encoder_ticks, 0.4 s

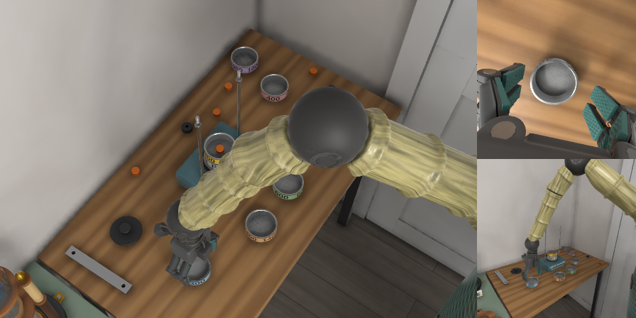R joints 130 -14 5 104 10 -25 21, 718 -76 63, 0 -1 -100, -29 -96 1, 98. Torso joints 608. Camera 444 425 1458, 16 -49 -86, -95 -32 0
3527,1890,2103,3229,2167,1758,2288,98,608

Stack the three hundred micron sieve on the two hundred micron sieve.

3521,1889,2106,3226,2168,1765,2289,98,608
